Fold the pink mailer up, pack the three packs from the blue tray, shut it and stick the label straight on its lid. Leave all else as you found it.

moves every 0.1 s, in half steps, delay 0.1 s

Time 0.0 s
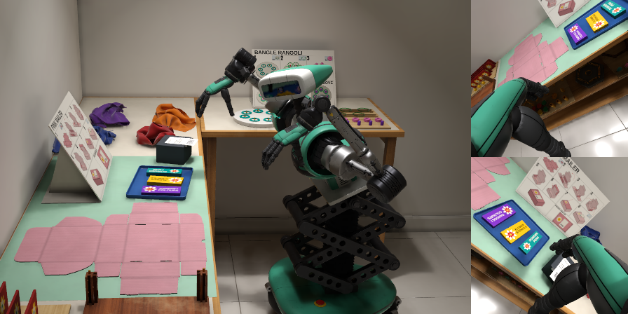C520 R487661808500600499402500483096t515488623i521606624m504606625r487607622l472604602e509639895 L542674723500600500599500517096t515512623i521394624m504394625r487393622l472396602e623687717

hold
R501494502 L501496502
R503484500e502492499 L503486500e489498493
R506470501500500503500e503480497 L504474502500500503500e486490489
R506460501e507466499 L506460501e490476490
R507452502e511456501 L506452501e492464491
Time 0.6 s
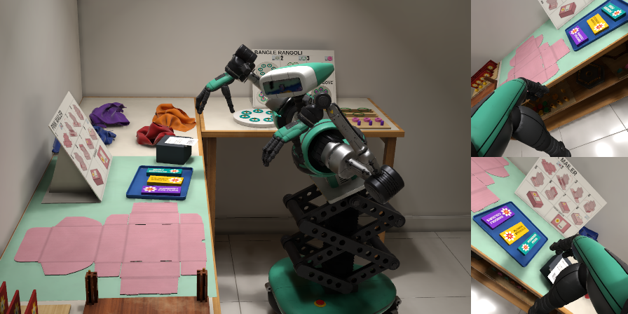C520 R487656809499600499402499483096t515488623i521606624m504606625r487607622l472604602e509637894 L543670723499600500599501517096t515512623i521394624m504394625r487393622l472396602e621686715

R504446502e514452499 L503446500e490454490
R502444499e516450497 L500444500e490452490
R499452498e514452499 L498452501e496454495
R500452500e515450503 L500452500e503452497
R501450502e517448502 L501450502e506448498
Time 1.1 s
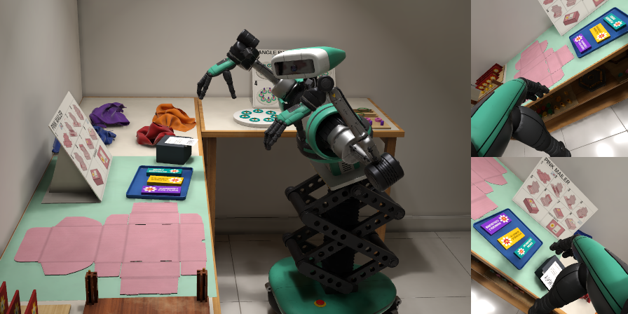C520 R488643809499600499402499483096t515488623i521606624m504606625r487607622l472604602e513625894 L543657723499600500598501517096t515512623i521394624m504394625r487393622l472396602e619675713

R501452502e515452503 L501454502e507450499
R500456500e514454501 L500456500e507454499
R499456498e514452501 L497456500e506452501
R499454498e517450502 L500454500e507450499
R500458500e514454501 L500456500e507452499
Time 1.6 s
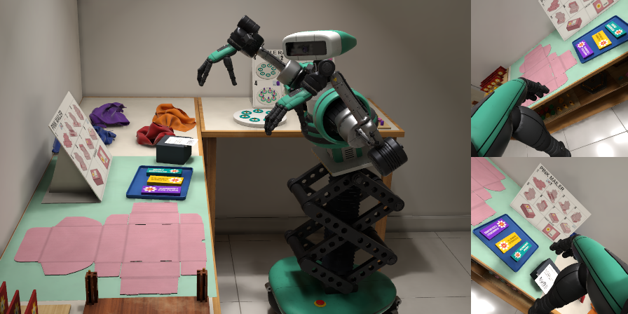C520 R488631809499600499402499482096t515488623i521606624m504606625r487607622l472604602e517612894 L543645723499600500598501517096t515512623i521394624m504394625r487393622l472396602e620663713

R500458503e514456501 L500456500e506454501
R498456501e514456501 L498456501e504454499
R497460500e513458500 L498460501e504458499
R499462498e512460498 L498460501e503458500
R500462500e510460500 L499460498e503458500
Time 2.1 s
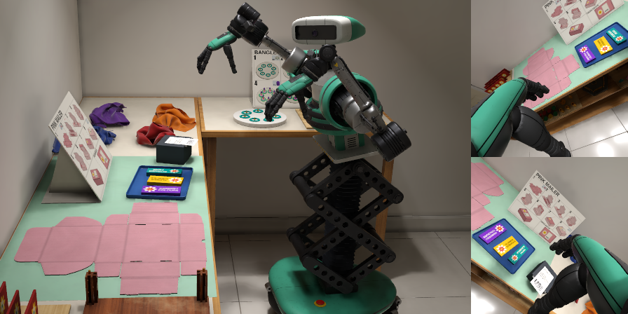C520 R488621809499600499402499483096t515488623i521606624m504606625r487607622l472604602e521601894 L543634723499600500598501517096t515512623i521394624m504394625r487393622l472396602e622651713

R500460500e511456501 L500460500e506454501
R498456501e513454500 L498456501e503452500
R497456500e512456498 L498456501500500500500e500452500
R497462500499500498500e509460498 L497460500e500456500
R499470498e507462499 L497468500502500499500e501464502
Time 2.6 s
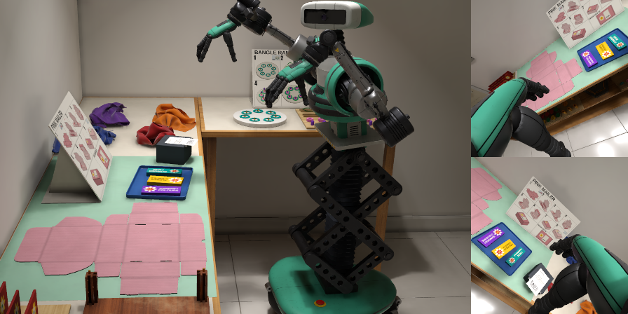C520 R487610809499600499402499483096t515488623i521606624m504606625r487607622l472604602e524590894 L543624723499600500598501517096t515512623i521394624m504394625r487393622l472396602e622639712

R497478500e506470501 L497478500e500474503
L498488501e498490501
Le493500501
hold
R497498500500500500500
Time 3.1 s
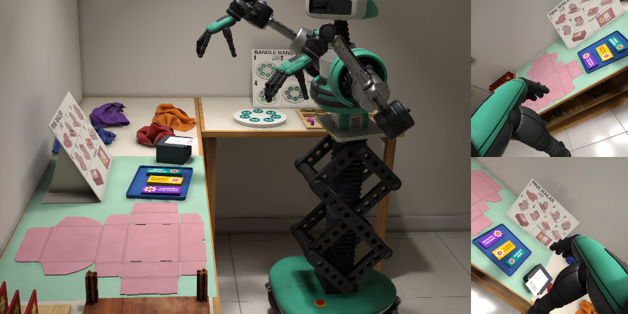C520 R487607808500600499402499483096t515488623i521606624m504606625r487607622l472604602e525584894 L542620723500600500598500518096t515512623i521394624m504394625r487393622l472396602e622634713

R500496500
hold
R503496500
B501504500
B503510500
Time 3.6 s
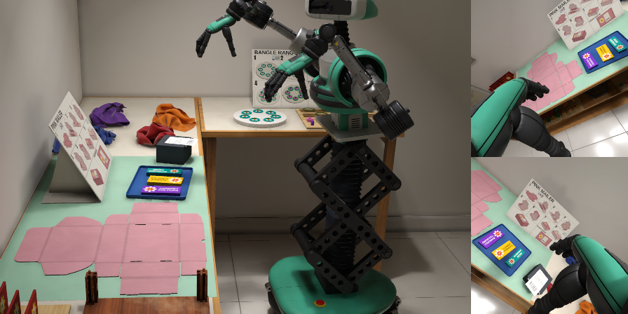C520 R487607808500600499402499483096t515488623i521606624m504606625r487607622l472604602e525584894 L542620723500600500598500518096t515512623i521394624m504394625r487393622l472396602e622634713

B506517500
B508524500
B510531500
B511537499
B513543499
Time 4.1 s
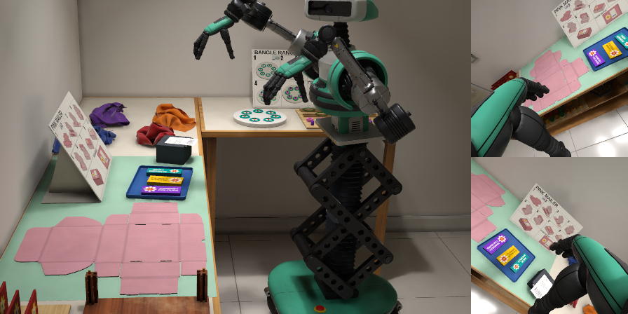C520 R485607797500600499402499483096t515488623i521606624m504606625r487607622l472604602e523584884 L541620711500600500598500518096t515512623i521394624m504394625r487393622l472396602e620634703

L500500497 B515549500
B517555500
B519559500
B520563499
B521566499
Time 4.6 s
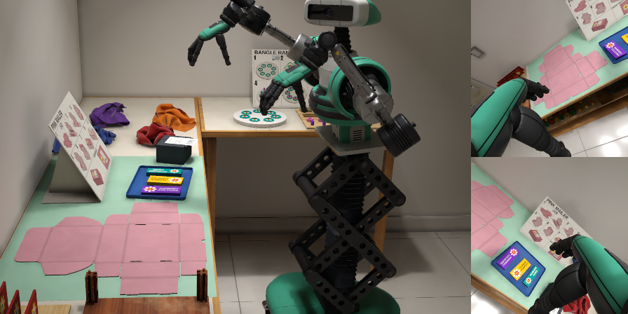C520 R482607769500600499401499483096t515488623i521606624m504606625r487607622l472604602e520584858 L537620684500600500598500517096t515512623i521394624m504394625r487393622l472396602e617634677

B522570499
B523572500
B523574500
B523574499
B524575499
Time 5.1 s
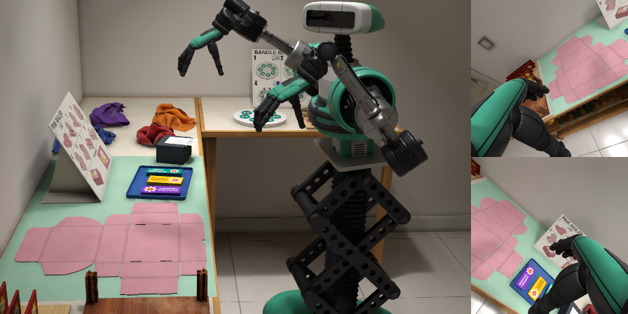C520 R476607728500600499401499483096t515488623i521606624m504606625r487607622l472604602e515584814 L531620642500600500599500517096t515512623i521394624m504394625r487393622l472396602e611634632

B524574499
B523573500
B522570500
B521568500
B520565499
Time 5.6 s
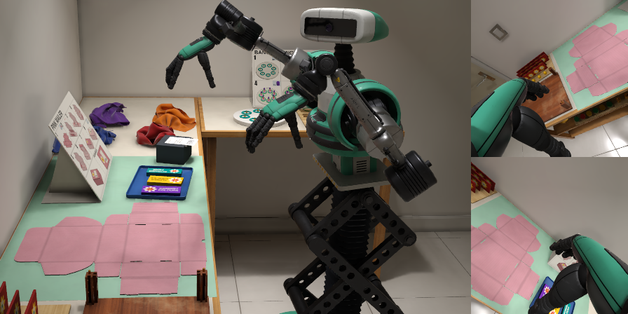C520 R472607694500600499401499483096t515488623i521606624m504606625r487607622l472604602e510584784 L527620608500600500599500517096t515512623i521394624m504394625r487393622l472396602e607634602

B519561499
B518556499
L501498504499500498500 B517551500
B515546500
B513540500
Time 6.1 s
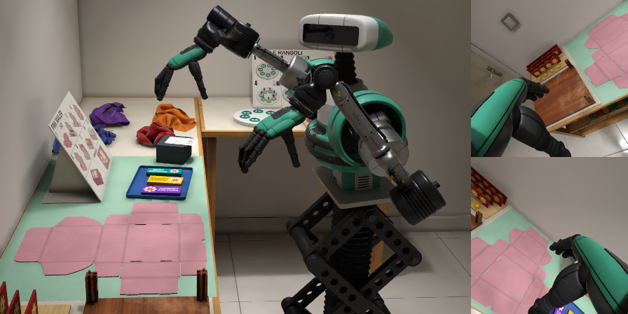C520 R468607664500600499401499483096t515488623i521606624m504606625r487607622l472604602e506584753 L523620578500600500599500517096t515512623i521394624m504394625r487393622l472396602e602634571

B510534499
B508527500
B506520500
B504513500
hold
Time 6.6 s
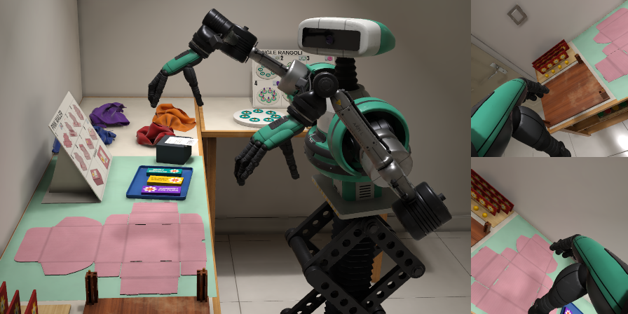C520 R466607649500600499401499483096t515488623i521606624m504606625r487607622l472604602e504584736 L521620563500600500599500517096t515512623i521394624m504394625r487393622l472396602e600634554

hold
hold
hold
hold
hold
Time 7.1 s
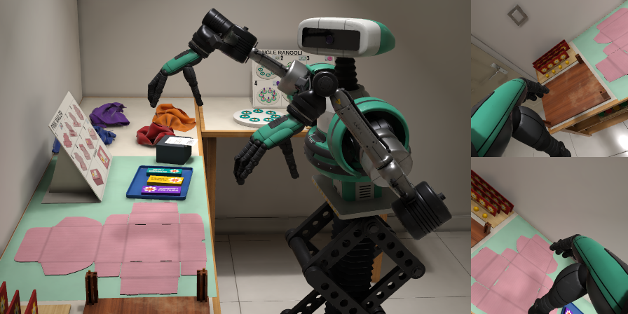C520 R466607650500600499401499484096t515488623i521606624m504606625r487607622l472604602e504584735 L520620563500600500599500517096t515512623i521394624m504394625r487393622l472396602e599634552

E494504
E474518
E443540
E407564
E376585
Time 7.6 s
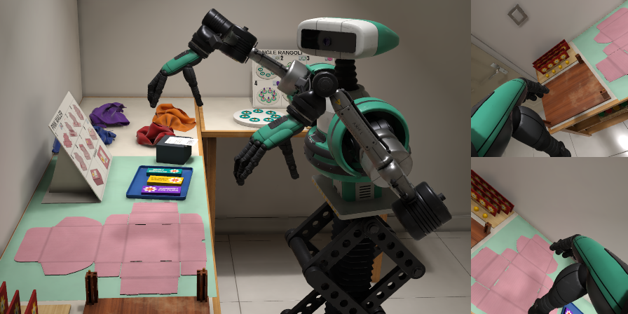C520 R466607649500600499401499484096t515488623i521606624m504606625r487607622l472604602e504584735 L520620563500600500599500517096t515512623i521394624m504394625r487393622l472396602e599634552

E356600
E348605
E355601
E374587
E406566
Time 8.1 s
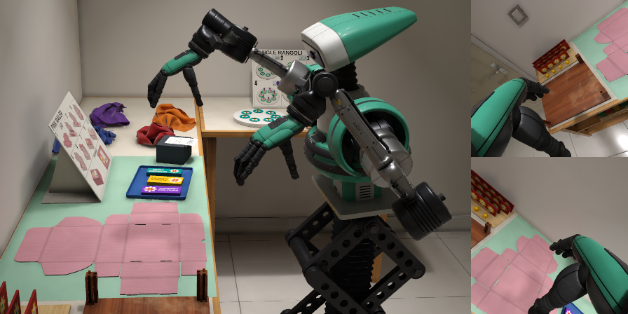C520 R466607649500600499401499484096t515488623i521606624m504606625r487607622l472604602e504584735 L520620563500600500599500517096t515512623i521394624m504394625r487393622l472396602e599634552

E443540
hold
hold
hold
hold
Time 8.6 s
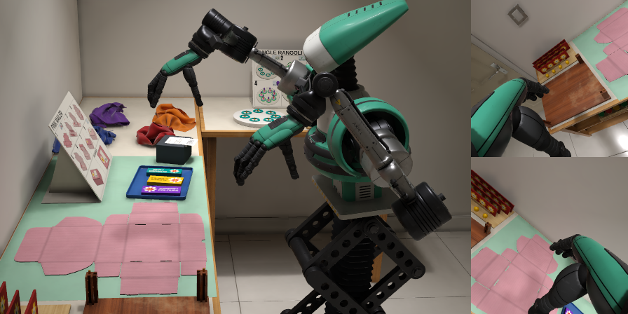C520 R466607649500600499401499484096t515488623i521606624m504606625r487607622l472604602e504584735 L520620563500600500599500517096t515512623i521394624m504394625r487393622l472396602e599634552

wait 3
R502500498498500498500
R506504490490500494500
R514510478483500488500e497506503
R521516466475500481500e495510507
R529516456466502475500e494514508
R537514448455504465500e491520512
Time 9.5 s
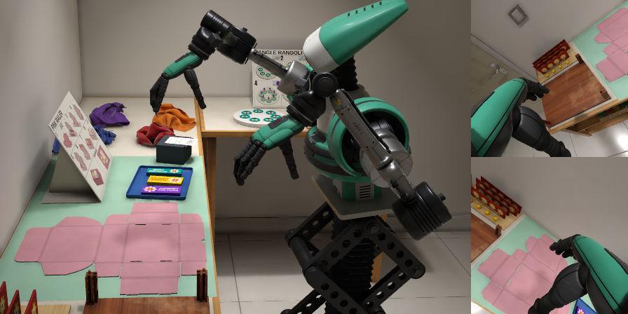C520 R468608645508599489402506483096t515488623i521606624m504606625r487607622l472604602e503585735 L520620563500600500599500517096t515512623i521394624m504394625r487393622l472396602e599634552

R546508440449506456500e489526515
R553496436442510446500e489526517
R559482433436514435500e488534521
R559462435431518423500e486540520
R552442441428524410500e487544525
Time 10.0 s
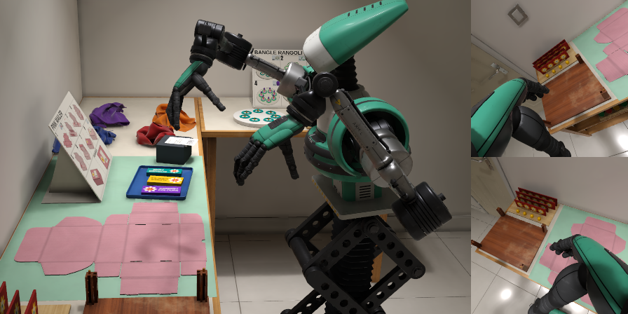C520 R484607627547568443412543479096t515488623i521606624m504606625r487607622l472604602e500593739 L520620563500600500599500517096t515512623i521394624m504394625r487393622l472396602e599634552

R540420450427528398500e489542525
R519402467428532383500e489550525
R491388486429534371500e489554525
R455386508431534360500e492556528
R416394529433534349500e494558528
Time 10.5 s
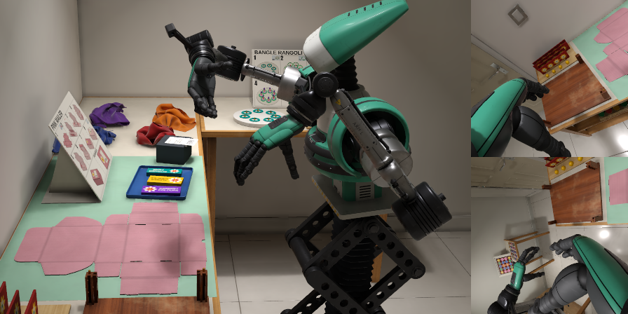C520 R491584617551481416465585460096t515488623i521606624m504606625r487607622l472604602e498602744 L520620563500600500599500517096t515512623i521394624m504394625r487393622l472396602e600634552

R381418552435532341500e499558533
R353452573433530335500e501562531
R332492592433528333500
R325542604433528335500
R329582613435530341500
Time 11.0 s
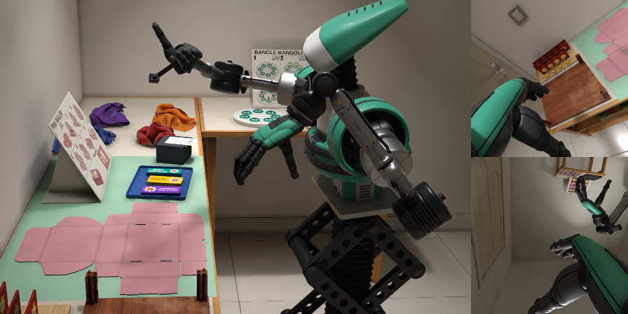C520 R451567633442439446551524417096t515488623i521606624m504606625r487607622l472604602e497619753 L521620563500600500599500517096t515512623i521394624m504394625r487393622l472396602e600634552

R343620620435534351500
R363648626437540361500
R388668630444546371500
R416676632450550382500
R443682634457554393500e521560518
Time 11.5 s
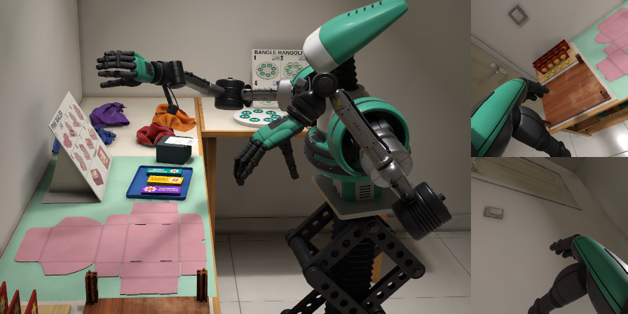C520 R416599660404521482504445417096t515488623i521606624m504606625r487607622l472604602e500631758 L520620563500600500599500517096t515512623i521394624m504394625r487393622l472396602e599634552

R469680632463554404500e522560515
R492674627471554410500e524556513
R511660621477552419500e524546513
R529646608483548426500e523540511
R541632597486544431500e523536511
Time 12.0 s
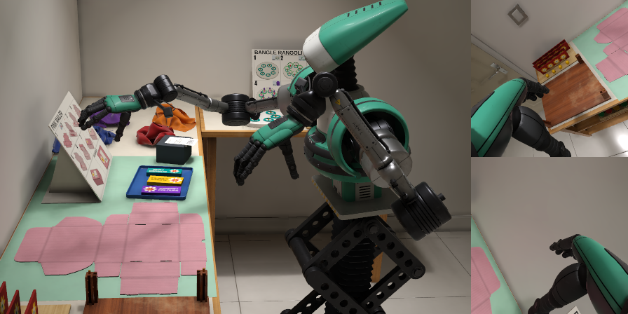C520 R410645692448586502426456449096t515488623i521606624m504606625r487607622l472604602e506645763 L520620563500600500599500517096t515512623i521394624m504394625r487393622l472396602e599634552

R548614585488540439500e521532510
R550598575492536446500e520528508
R549580563494532454500e518522506
R547562551495526460500e513516505
R540548538497520468500e511514504
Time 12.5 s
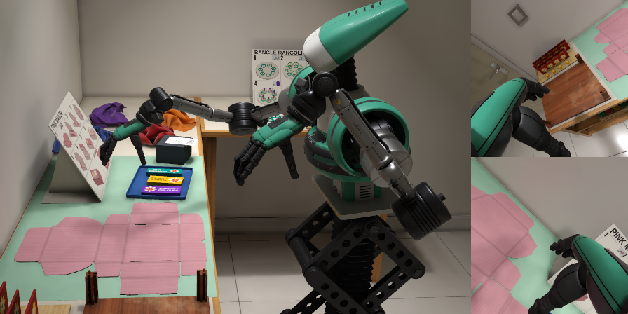C520 R422674713497600503402498481096t515488623i521606624m504606625r487607622l472604602e511653766 L520620563500600500599500517096t515512623i521394624m504394625r487393622l472396602e599634552

R529532526499514478500e507510503
R518518516501508485500e504506501
R510508508
hold
R500500500
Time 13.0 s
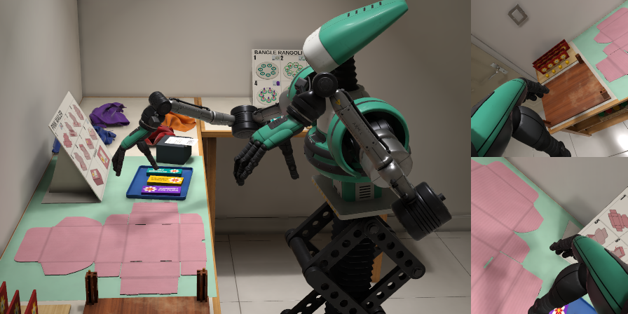C520 R429681720516599501402516492096t515488623i521606624m504606625r487607622l472604602e513655767 L520620563500600500599500517096t515512623i521394624m504394625r487393622l472396602e599634552

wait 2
L500500500
L499502496502498500500
L495510487504496501500
L490520474509492502500e497524505
L483532461513486503500e494536508
